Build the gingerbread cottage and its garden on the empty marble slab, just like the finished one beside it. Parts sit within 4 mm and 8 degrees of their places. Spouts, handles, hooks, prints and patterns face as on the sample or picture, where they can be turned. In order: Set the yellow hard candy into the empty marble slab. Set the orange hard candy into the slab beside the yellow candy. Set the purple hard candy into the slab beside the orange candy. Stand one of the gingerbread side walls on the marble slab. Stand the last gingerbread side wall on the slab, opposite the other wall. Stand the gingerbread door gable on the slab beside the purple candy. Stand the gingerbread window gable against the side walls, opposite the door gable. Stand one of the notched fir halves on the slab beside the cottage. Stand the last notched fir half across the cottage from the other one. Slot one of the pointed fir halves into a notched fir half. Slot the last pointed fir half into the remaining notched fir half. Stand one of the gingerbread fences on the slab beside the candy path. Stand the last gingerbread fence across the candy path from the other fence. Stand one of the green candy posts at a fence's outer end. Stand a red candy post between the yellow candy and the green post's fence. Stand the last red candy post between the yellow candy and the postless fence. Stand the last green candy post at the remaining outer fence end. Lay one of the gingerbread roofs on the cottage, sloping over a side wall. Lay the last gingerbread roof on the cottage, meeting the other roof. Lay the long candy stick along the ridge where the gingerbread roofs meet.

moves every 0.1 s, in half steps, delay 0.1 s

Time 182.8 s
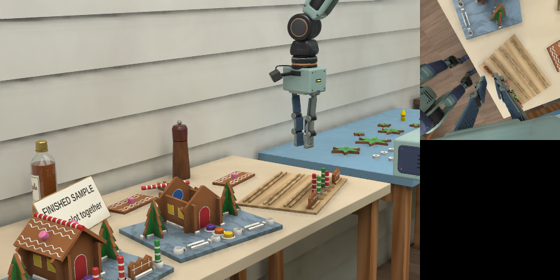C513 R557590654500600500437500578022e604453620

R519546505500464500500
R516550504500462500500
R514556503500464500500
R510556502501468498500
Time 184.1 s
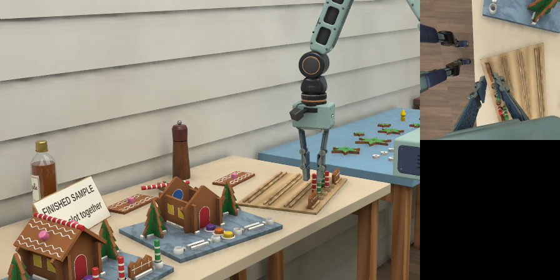C513 R563611655500600501410500543022e597463635

R499540497500502500500
R499554497
R501554498
R501540498
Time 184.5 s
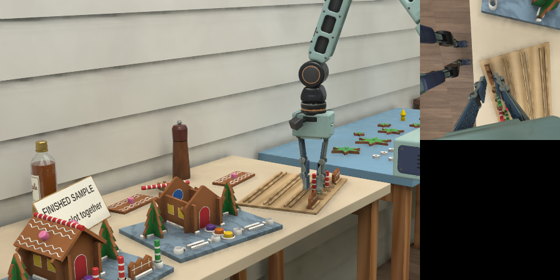C513 R563619655500600501410500544022e592467638

R500522500500500500500
R499508502
hold
R500500500
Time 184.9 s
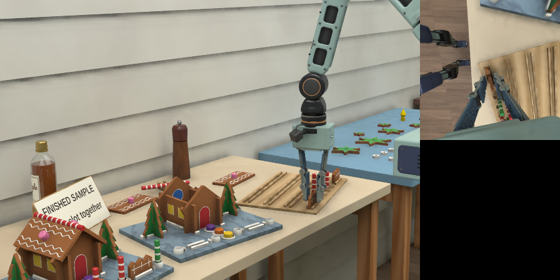C513 R563625654500600500410500544022e588472641

hold
R500500500500500500484
R500500500
hold
hold
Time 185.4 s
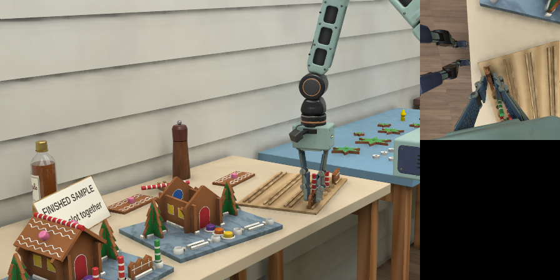C513 R563625655500600500410500544014e588472641

hold
hold
hold
hold
R500482500
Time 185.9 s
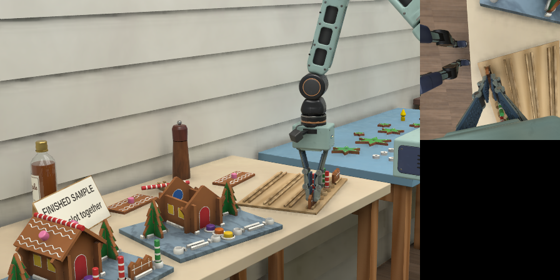C513 R563625654500600500410500544007e588472641

R497462497
R486446486500502500500
R468440471500506500500
R446456451500510500500
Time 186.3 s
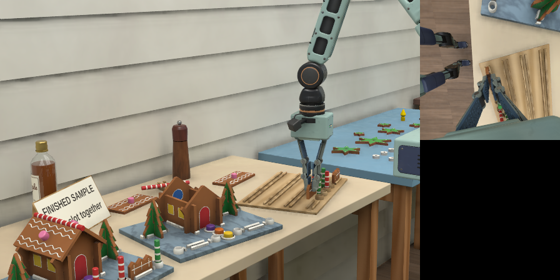C513 R561616652500600501411500545007e592467637

R430482437498512499500
R420496428498514499500
R420498428500514500500
R421498427500514500500
